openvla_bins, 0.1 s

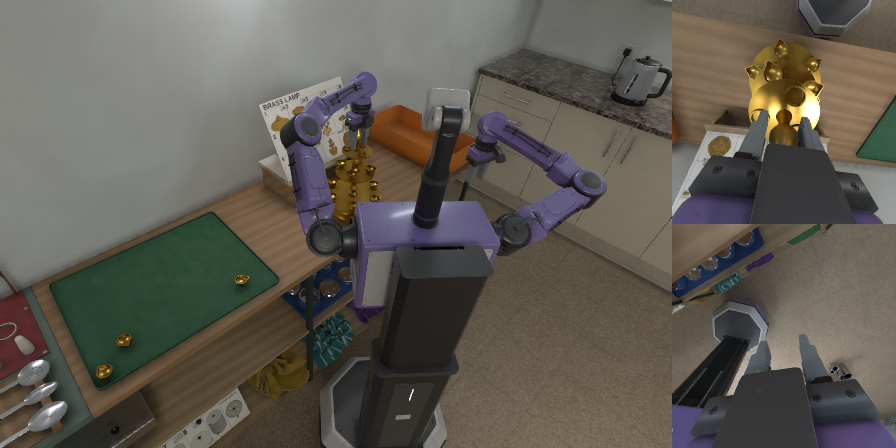R 496 -167 1420, -4 75 66, 88 -29 38, 42. L 78 -289 1411, -4 74 67, -75 42 -51, 44. Base. Camera 1832, 4 -74 -67

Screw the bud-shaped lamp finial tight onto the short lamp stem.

128 128 128 128 128 128 114 128 128 128 130 98 101 119 128 128 128
